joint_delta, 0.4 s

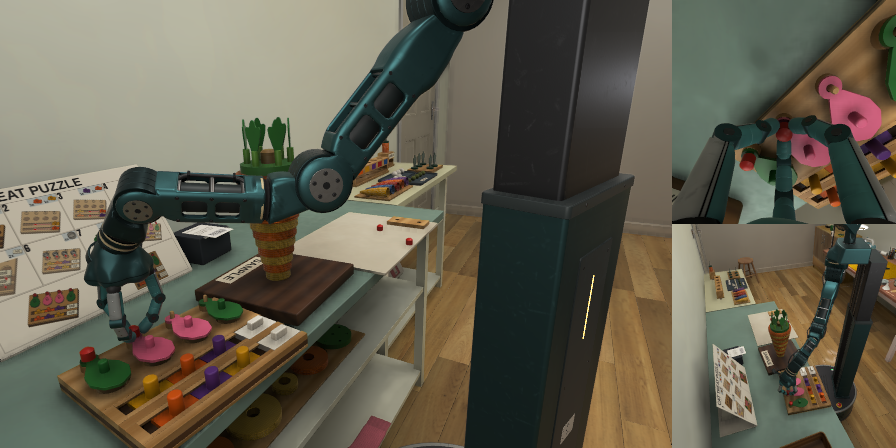R joints -65 33 64 -25 -66 -140, 346 468 820, 0 0 -100, -88 -47 0, 15, tips 0 -15 151, 13 8 151, -15 9 151. Torso joints 682. Base. Camera -342 604 1185, 72 -62 -30, -66 -75 -3

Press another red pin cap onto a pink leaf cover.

R498488568502443489509t500493500i505504500m495503500 B500500500
